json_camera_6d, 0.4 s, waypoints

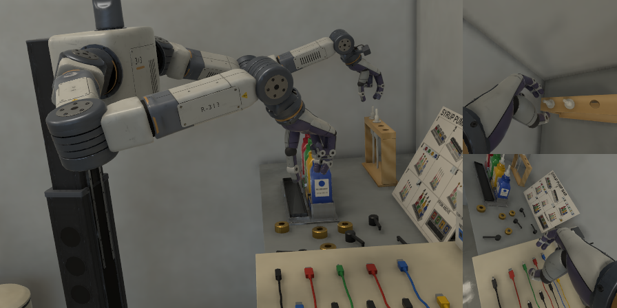R 151 33 1046, 9 96 26, 77 -23 59, 53, tips 15 13 124, 24 81 126, 7 81 125, -10 40 66, -21 39 59. L 477 -198 1841, 8 96 26, -89 18 -41, 42, tips 15 -18 124, 24 -76 125, 6 -75 125, -10 -40 66, -22 -39 60. Base. Camera 587, -9 -96 -26
{"right": {"position": [0.151, 0.033, 1.046], "rotation": [-0.628, -0.151, 0.763, 0.773, -0.232, 0.590], "gripper": 0.053, "thumb": [0.015, 0.013, 0.124], "index": [0.024, 0.081, 0.126], "middle": [0.007, 0.081, 0.125], "ring": [-0.010, 0.040, 0.066], "little": [-0.021, 0.039, 0.059]}, "left": {"position": [0.477, -0.198, 1.841], "rotation": [0.441, 0.198, -0.876, -0.894, 0.181, -0.409], "gripper": 0.042, "thumb": [0.015, -0.018, 0.124], "index": [0.024, -0.076, 0.125], "middle": [0.006, -0.075, 0.125], "ring": [-0.010, -0.040, 0.066], "little": [-0.022, -0.039, 0.060]}, "base": [0.000, 0.000, 0.000]}

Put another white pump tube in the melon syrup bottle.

{"right": {"position": [0.151, 0.033, 1.046], "rotation": [-0.628, -0.152, 0.763, 0.773, -0.233, 0.590], "gripper": 0.053, "thumb": [0.016, 0.013, 0.124], "index": [0.024, 0.081, 0.125], "middle": [0.007, 0.081, 0.125], "ring": [-0.010, 0.040, 0.065], "little": [-0.021, 0.039, 0.060]}, "left": {"position": [0.488, -0.194, 1.855], "rotation": [0.472, 0.196, -0.860, -0.878, 0.195, -0.437], "gripper": 0.042, "thumb": [0.015, -0.018, 0.124], "index": [0.024, -0.076, 0.125], "middle": [0.006, -0.076, 0.125], "ring": [-0.010, -0.040, 0.066], "little": [-0.021, -0.039, 0.060]}, "base": [0.000, 0.000, 0.000]}
